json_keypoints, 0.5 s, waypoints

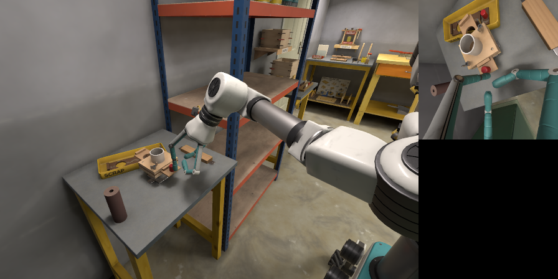R 483 -628 75, 32 -38 -87, -56 66 -50, 8, tips 0 0 200, 14 8 146, -14 8 146. Base. Camera 724 -187 476, -56 -65 -51, -76 65 0
{"arm": {"points": [444.1, -582.2, 178.8, 490.9, -637.0, 81.8, 475.0, -618.4, 67.7], "thumb": [0.0, 0.2, 199.8], "index": [13.8, 7.8, 145.8], "middle": [-13.6, 7.6, 145.6]}, "base": [0.0, 0.0, 0.000]}

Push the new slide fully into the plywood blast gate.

{"arm": {"points": [445.3, -584.2, 178.9, 491.8, -639.4, 81.9, 475.7, -620.3, 67.6], "thumb": [0.0, -0.5, 199.7], "index": [13.4, 7.7, 146.3], "middle": [-13.7, 7.7, 145.5]}, "base": [-0.1, 0.0, 0.001]}
